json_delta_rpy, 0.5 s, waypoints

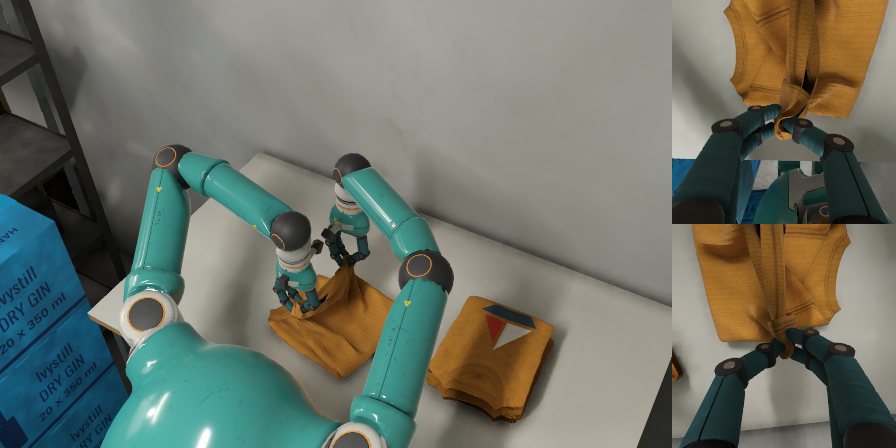R 517 116 126, -9 2 -100, -1 100 3, 0, tips 0 -6 145, 12 9 147, -12 12 145. L 357 119 127, 6 6 -100, 0 -100 -6, 1, tips 0 7 145, 12 -10 147, -12 -13 146. Camera -362 -589 1327, 55 46 -70, 60 -80 -5

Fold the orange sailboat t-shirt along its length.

{"right": {"position": {"x": 0.0, "y": 36.8, "z": -40.1}, "rotation": {"roll": -1.6, "pitch": 0.0, "yaw": 0.0}, "thumb": {"thumb_x": 0.0, "thumb_y": 28.6, "thumb_z": -19.0}, "index": {"index_x": 0.0, "index_y": -25.4, "index_z": -13.5}, "middle": {"middle_x": 0.0, "middle_y": -20.2, "middle_z": -9.5}}, "left": {"position": {"x": -0.3, "y": 36.4, "z": -39.9}, "rotation": {"roll": 1.4, "pitch": 0.0, "yaw": 0.0}, "grip": 0.00, "thumb": {"thumb_x": 0.0, "thumb_y": -28.7, "thumb_z": -18.6}, "index": {"index_x": 0.0, "index_y": 25.3, "index_z": -13.4}, "middle": {"middle_x": 0.0, "middle_y": 21.6, "middle_z": -10.7}}}
